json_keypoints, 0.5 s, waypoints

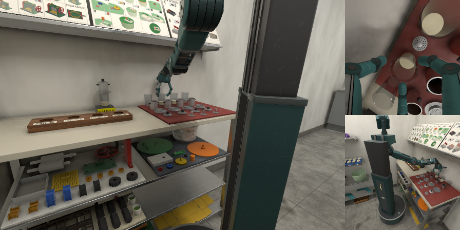R 377 -632 98, 18 -18 -97, -68 69 -25, 69, tips 0 -43 153, 37 21 153, -37 21 153. Base. Camera 34 527 266, 21 -94 -26, -97 -22 3
{"arm": {"points": [355.4, -610.2, 213.8, 407.2, -662.5, 109.0, 346.7, -600.9, 86.4], "thumb": [0.0, -43.4, 152.5], "index": [36.9, 21.3, 152.7], "middle": [-36.9, 21.3, 152.7]}, "base": [0.0, 0.0, 0.000]}

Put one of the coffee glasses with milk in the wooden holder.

{"arm": {"points": [355.0, -609.6, 196.9, 396.8, -651.6, 88.5, 356.6, -610.6, 73.3], "thumb": [0.0, -33.7, 152.6], "index": [27.7, 15.9, 152.7], "middle": [-27.7, 15.9, 152.7]}, "base": [0.0, 0.0, -0.001]}
